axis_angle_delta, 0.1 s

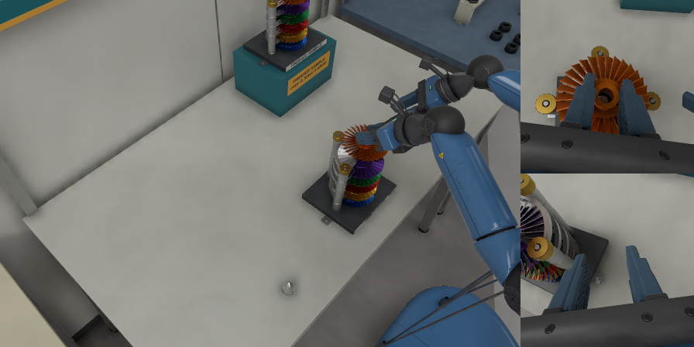R 502 -124 187, 60 37 -71, 52 -85 -1, 43. L 495 35 238, 70 -12 -71, -18 -98 0, 29. Base. Camera 179 725 1004, 43 -45 -78, -73 -68 -1

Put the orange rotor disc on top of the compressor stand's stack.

right position: 0.0 0.0 0.0; rotation: -0.38 -0.93 0.01 0.1
left position: -0.1 0.0 -1.5; rotation: -0.38 -0.90 -0.22 0.1; gripper: 0.0
base: 0.0 0.0 0.0
